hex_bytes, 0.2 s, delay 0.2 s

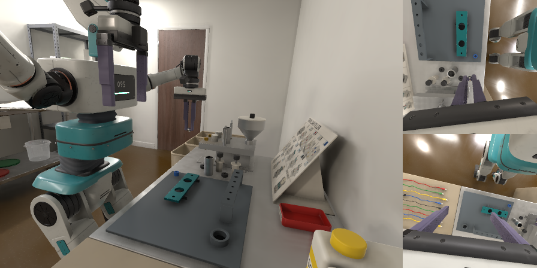R -177 47 511, 0 100 0, 23 0 97, 128. L -41 186 865, 1 100 1, -99 1 13, 14. Base. Camera 394, 1 24 97, 100 -6 0

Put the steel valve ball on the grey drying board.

8008008008008008000008BC874A887F47FA8DCFFF800800800
